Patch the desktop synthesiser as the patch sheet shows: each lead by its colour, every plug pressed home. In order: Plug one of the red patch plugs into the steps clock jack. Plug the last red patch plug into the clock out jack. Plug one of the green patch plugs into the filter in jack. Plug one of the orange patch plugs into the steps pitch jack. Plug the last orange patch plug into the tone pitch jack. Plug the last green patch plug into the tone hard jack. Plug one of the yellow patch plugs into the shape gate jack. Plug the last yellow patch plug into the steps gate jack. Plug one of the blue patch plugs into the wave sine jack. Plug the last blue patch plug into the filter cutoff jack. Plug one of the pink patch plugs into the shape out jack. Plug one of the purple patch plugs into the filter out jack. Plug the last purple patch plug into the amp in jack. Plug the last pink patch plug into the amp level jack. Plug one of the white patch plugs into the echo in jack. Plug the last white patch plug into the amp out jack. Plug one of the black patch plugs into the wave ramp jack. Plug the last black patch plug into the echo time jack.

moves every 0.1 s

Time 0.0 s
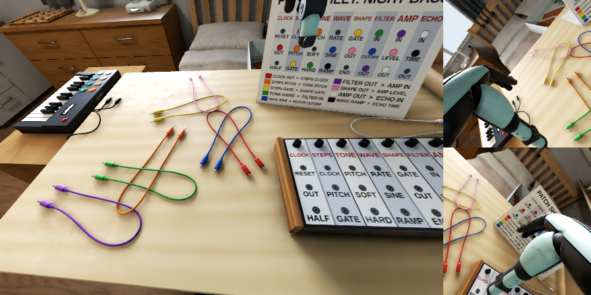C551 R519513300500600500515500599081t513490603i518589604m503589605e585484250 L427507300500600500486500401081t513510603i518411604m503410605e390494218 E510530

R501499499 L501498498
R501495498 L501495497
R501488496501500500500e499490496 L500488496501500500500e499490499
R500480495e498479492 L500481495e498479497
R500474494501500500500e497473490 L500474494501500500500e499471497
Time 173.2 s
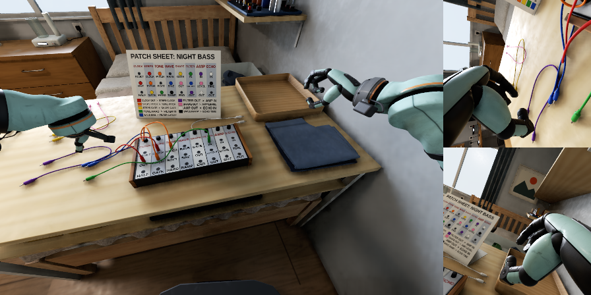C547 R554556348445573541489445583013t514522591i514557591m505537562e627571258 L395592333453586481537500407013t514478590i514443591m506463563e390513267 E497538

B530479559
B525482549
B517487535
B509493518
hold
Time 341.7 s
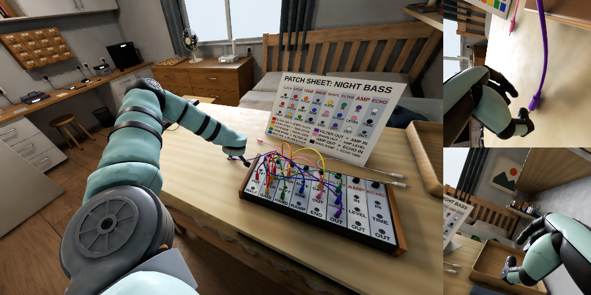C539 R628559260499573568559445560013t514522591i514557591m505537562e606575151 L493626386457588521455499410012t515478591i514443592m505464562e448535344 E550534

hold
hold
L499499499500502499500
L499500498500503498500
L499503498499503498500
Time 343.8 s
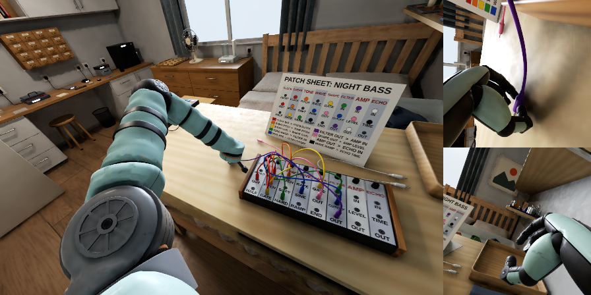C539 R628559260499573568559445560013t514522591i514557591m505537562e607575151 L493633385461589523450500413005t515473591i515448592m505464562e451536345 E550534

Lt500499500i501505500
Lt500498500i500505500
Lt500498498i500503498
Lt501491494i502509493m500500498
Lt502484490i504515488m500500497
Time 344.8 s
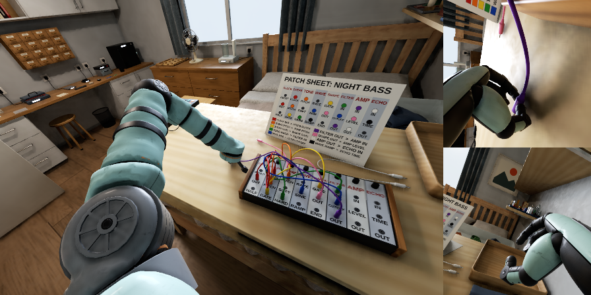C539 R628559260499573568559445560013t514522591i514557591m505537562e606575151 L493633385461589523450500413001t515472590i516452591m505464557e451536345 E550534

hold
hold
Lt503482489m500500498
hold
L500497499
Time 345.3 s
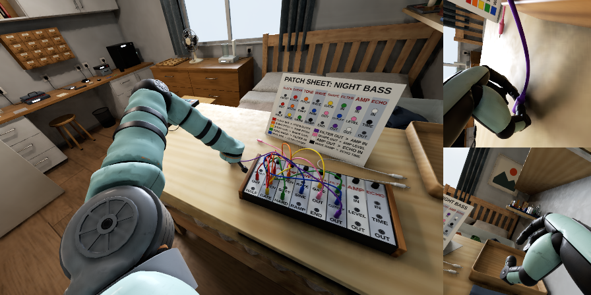C539 R628559260499573568559445560013t514522591i514557591m505537562e606575151 L493633385461589523450500413001t515472590i516453592m505464554e451536345 E550534

L500489499
L500478500m500499499e487497497
L501465501500498500500e480496495
L502455502500496500500e482489493
L504452501500492500500
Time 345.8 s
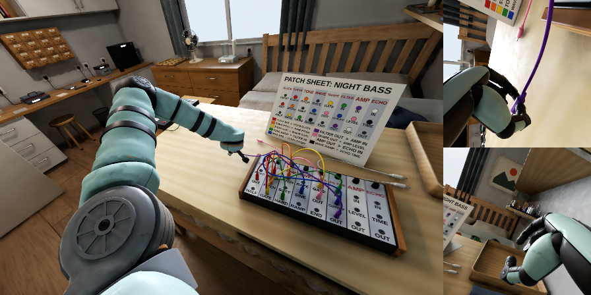C539 R628559260499573568558445560013t514522591i514557591m505537562e607575151 L494619386460589521453500412001t515471589i516453592m505463553e443532342 E550534

L507453501500487500500
L511453501499484499500
L516455500499483497500
L522458499499481494500
L528462497498479491500
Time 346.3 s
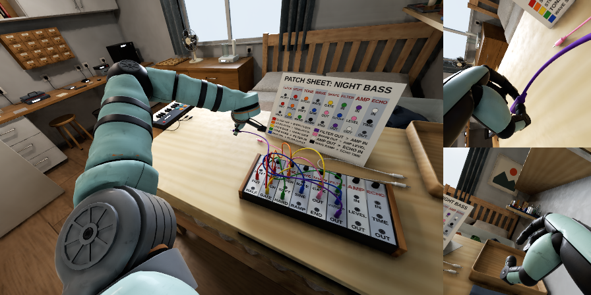C539 R628559260499573568559445560013t514522591i514557591m505537562e607575151 L502594386461592508481500402000t515471589i516453592m505463553e447524341 E550534

L534468495499478488500
L537473494500478487500
L539478493501477485500e536490498
L540481492503477484500
L540483490505476483500
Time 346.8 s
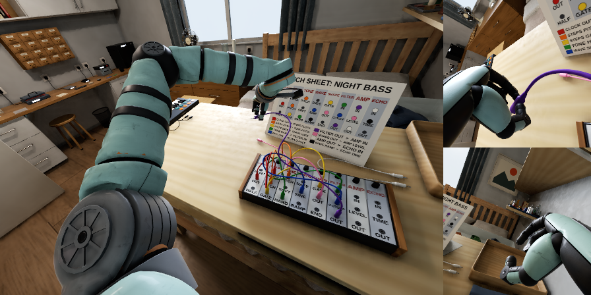C539 R628559260499573568559445560013t514522591i514557591m505537562e606575151 L524581383487599497525500403000t515471589i516453592m505463553e465519340 E550534

L540485487506476483500t503483491i504517487
L540487484508476483500
L539489482511477483500
L539491479512477484500
L539493477513477484500
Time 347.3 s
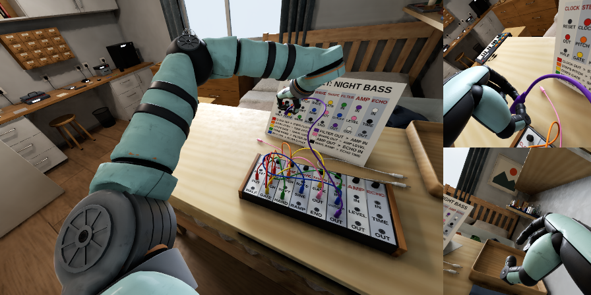C539 R628559260499573568559445560013t514522591i514557591m505537562e606575151 L548574375517597515566501425000t515471589i515453592m505463553e483518337 E550534

L539495475515478485500
L538496473516479487500
L537497471516481489500
L536499469517482490500
L535501468517484491500
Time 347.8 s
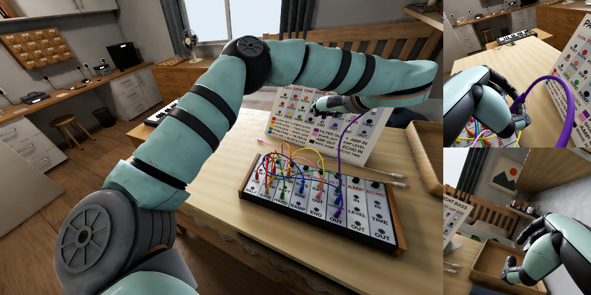C539 R628559260499573568559445560013t514522591i514557591m505537562e606575151 L570573361525582552590501457000t515471589i515453592m505463553e509521324 E550534

L534503467517486493500
L531505465516489494500
L529506464515493494500
L523509461514497495500
L516513459513500496500
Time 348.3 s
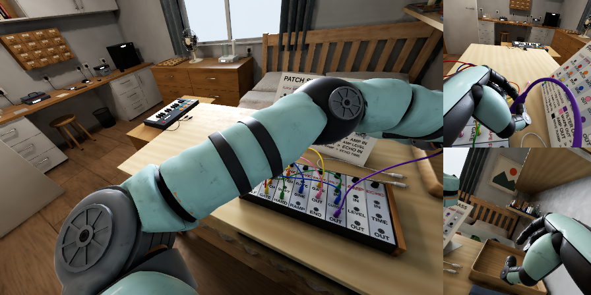C539 R628559260499573568559445560013t514522591i514557591m505537562e606575151 L588576343520559578597500474000t515471589i515453592m505463553e531533300 E550534

L506518459512500496500
L498523460510500497500
L494528466
L492533474
L491539485500500500500
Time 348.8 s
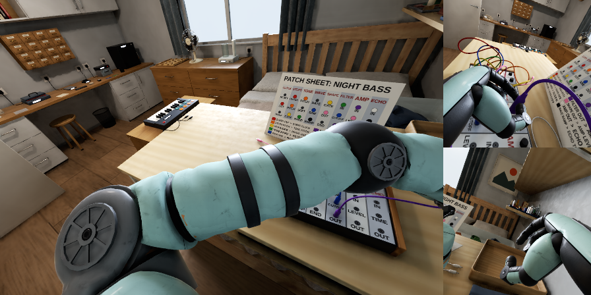C539 R628559260499573568559445560013t514522591i514557591m505537562e606575152 L589590323523547585597500474000t515471589i515453592m505463553e536543289 E550534

L491542496
L493538503e499534503
L494531505
L494522504
L495514503
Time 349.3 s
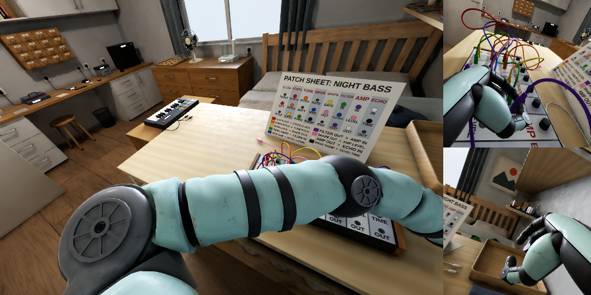C539 R627559260498573568559445560013t514522591i514557591m505537562e606574151 L586610323522547586597501474000t515471589i515453592m505463553e536557289 E550534

L497507502t502481490i504518487
L498501501
hold
hold
hold
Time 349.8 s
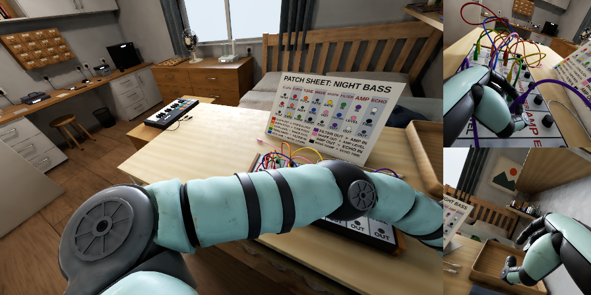C539 R627559260498573568559445560013t514522591i514557591m505537562e606575152 L586612324523547585597500474000t514471589i516453592m505463553e536559289 E550534

hold
L497498501
hold
hold
hold
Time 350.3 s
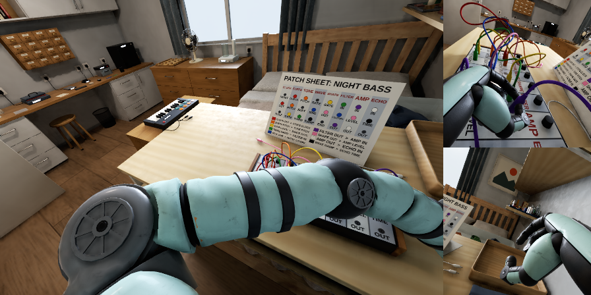C539 R627559260498573568559445560013t514522591i514557591m505537562e606575152 L586612324523547585597500474000t513470589i516453592m505463553e536559290 E550534

L499500500501500499500
L500501501502500499500
L501502503503500499500
L502503503503500498500
L501502502503500498500
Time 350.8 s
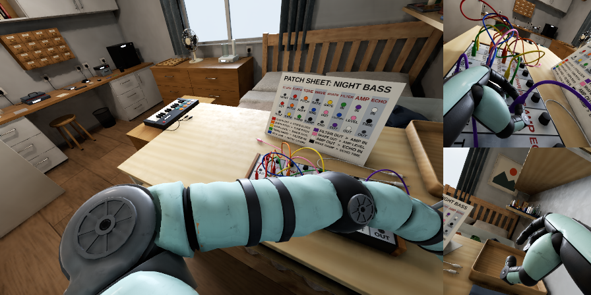C539 R627559260498573568559445560013t514522591i514557591m505537562e606575152 L587614325523543588597500475000t513470589i516453592m505463553e536563287 E550534

L500500501
L499499500501501500500
hold
hold
L498499501
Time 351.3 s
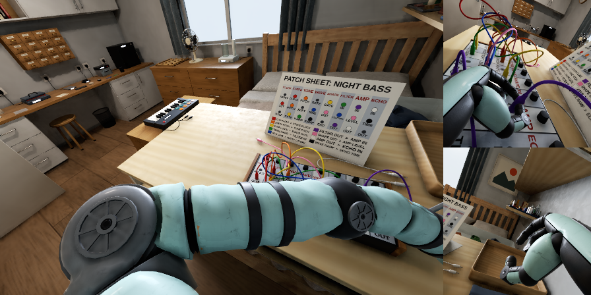C539 R627559260499573568559445560013t514522591i514557591m505537562e606575152 L588614325524541588597500474000t513470589i516453592m505463553e536565286 E550534

L497501502
L497501502
L497501502
L496501502
L496500502
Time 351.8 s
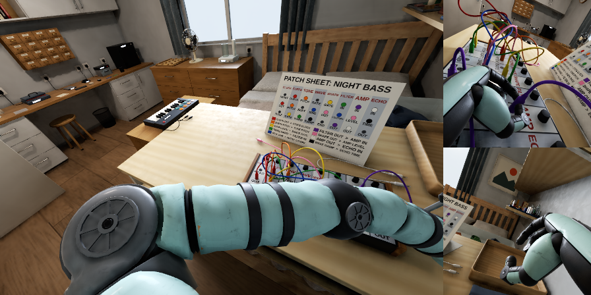C539 R627559260498573568559445560013t514522591i514557591m505537562e606575152 L587616326524541588597500474000t513470589i516453592m505463553e536566286 E550534

hold
L497499500
L497499498
L498499497
L497499497
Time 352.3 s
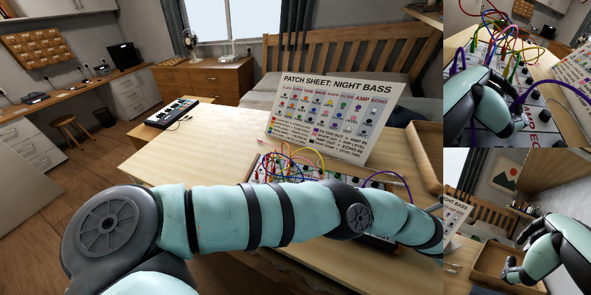C539 R627559260499573568559445560013t514522591i514557591m505537562e606575152 L587616326524541588597500474000t513470589i516453592m505463553e536567286 E550534

L497499497
hold
hold
hold
L496499498
hold
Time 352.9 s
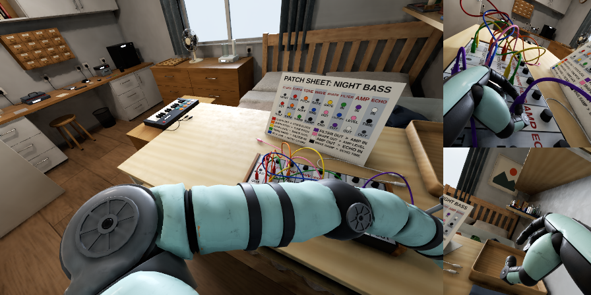C539 R628559260498573568559445560013t514522591i514557591m505537562e606575152 L587616325524541588597500474000t513471590i516453592m505463553e536566286 E550534

L496500499
L497501499
L497501499
L497502499
hold
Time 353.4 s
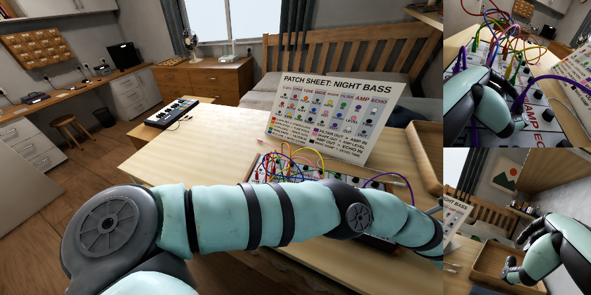C539 R628559260499573568559445560013t514522591i514557591m505537562e606575152 L587617325524541588597500474000t514471590i516453592m505463553e536567286 E550534

L497501499
hold
hold
hold
L498498500
hold
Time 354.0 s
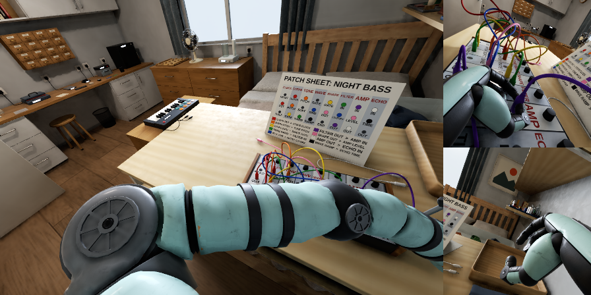C539 R628559260498573568559445560013t514522591i514557591m505537562e606575152 L587617325524541588597500474000t514471590i516453592m505463553e536567286 E550534

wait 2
Lt503484491i504517488
Lt501493497i501508496
Lt500501500i501500500
Lt500501500i500499500
Lt500502500i500499500
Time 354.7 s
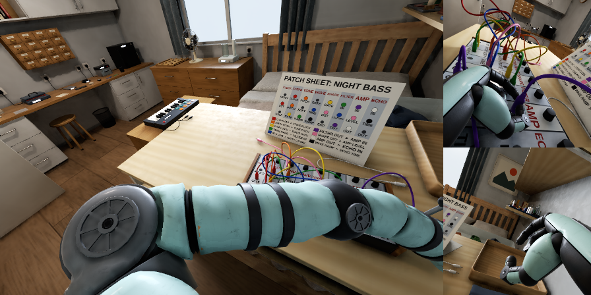C539 R628559260499573568559445560013t514522591i514557591m505537562e606575152 L587617325524541588597500474003t514472590i516451593m505463553e536567286 E550534

Lt500502500i500499499
Lt500504500i500496499
Lt500507501i499491499m500501504
Lt501505501i499492499m500500505
Lt501502500i499496499m500499506
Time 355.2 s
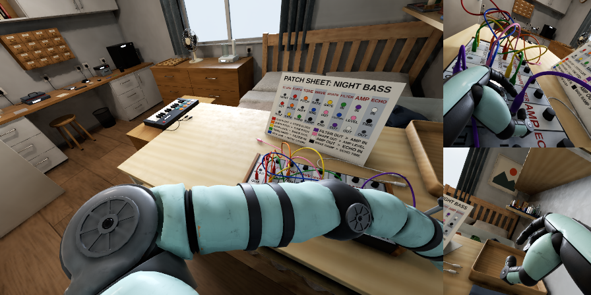C539 R627559260498573568559445560013t514522591i514557591m505537562e606575152 L586617325524541588597500474013t514479591i515443592m505463557e536567286 E550534

Lm500500505
Lt500499500i500501500m500500504
Lm500501503
L497499500497500501500
L497499498494500502500
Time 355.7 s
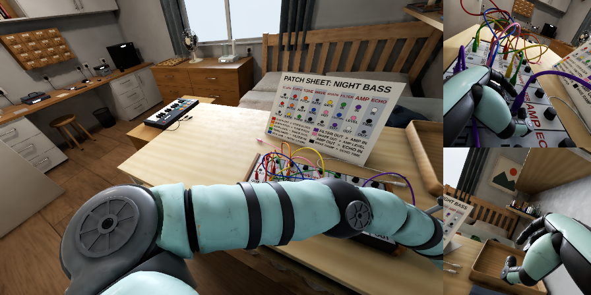C539 R627559260498573568559445560013t514522591i514557591m505537562e606575152 L586618325523544587597500474012t514478590i515443591m505464562e536566286 E550534

L497498498494500501500
L497497499495500501500
L497498499497500501500
hold
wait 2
L498498501499500500500
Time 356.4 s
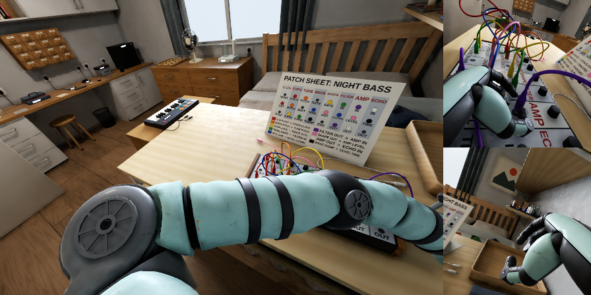C539 R627559260498573568559445560013t514522591i514557591m505537562e606575152 L586618324522550584597500474012t514478591i515443591m505464562e536564288 E550534

L498497501
hold
L498497501
hold
hold
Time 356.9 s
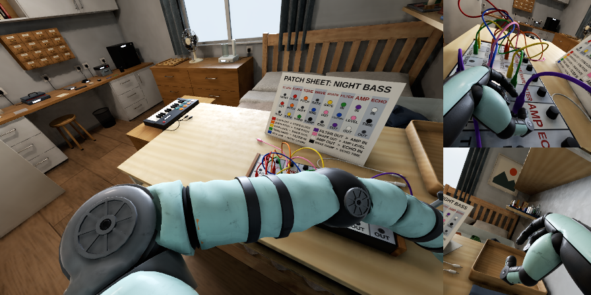C539 R627559260498573568559445560013t514522591i514557591m505537562e606575152 L586617324522550583597500474012t514478591i515443591m505464562e536563289 E550534

hold
Lt500496500i500505500
hold
hold
Lt500498500i500505500
Lt500498500
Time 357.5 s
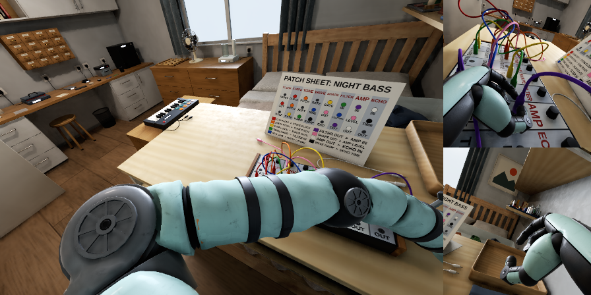C539 R627559260498573568559445560013t514522591i514557591m505537562e606575152 L586617324522550583597500474005t514474591i515449592m506464562e536563289 E550534

Lt500498500i500505500
Lt500498500i500501500
Lt501499498i501503498
Lt501491495i502510494m500500498
Lt502485491i503516490m500500497
